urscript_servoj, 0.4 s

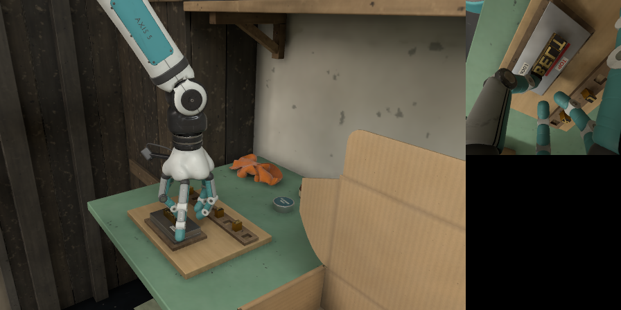R joints -6 49 99 0 32 7, 597 62 74, 0 0 -100, 100 0 0, 30, tips 0 -23 146, 113 -36 129, 14 19 147, -13 19 146, -113 -36 129. Torso joints 781. Camera 493 -635 478, 25 90 -36, 96 -27 2
servoj([-0.1128, 0.8565, 1.7311, 0.0023, 0.5512, 0.1142])
rq_move(207)
set_thumb([0.000, -0.023, 0.146])
set_index([0.113, -0.036, 0.129])
set_middle([0.014, 0.019, 0.147])
set_ring([-0.013, 0.019, 0.146])
set_little([-0.113, -0.036, 0.129])
set_torso([0.781])

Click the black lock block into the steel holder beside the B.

servoj([-0.1130, 0.8870, 1.7199, 0.0032, 0.5317, 0.1142])
rq_move(206)
set_index([0.113, -0.036, 0.130])
set_ring([-0.013, 0.018, 0.146])
set_little([-0.113, -0.037, 0.129])
